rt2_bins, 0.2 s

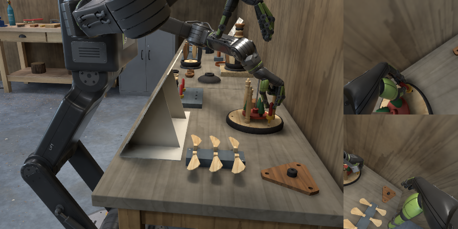R 448 -204 375, 0 0 -100, 100 0 0, 96, tips 15 -12 123, 21 106 124, 4 106 125, -13 107 122, -28 104 102. L 598 53 105, 6 -9 -99, -100 3 -6, 7, tips 15 -35 124, 24 -56 126, 6 -58 125, -10 -40 63, -21 -39 57. Base. Camera 362 -1007 464, -11 93 -36, 99 12 1

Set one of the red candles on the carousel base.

0 128 128 128 128 128 128 0 128 128 128 128 128 128 128 128 128 128 128 128 128 128 128 128 128 124 128 128 128 255 128 128 128 128 128 128 128 128 128 128 128 128 128 128 128 128 128 128
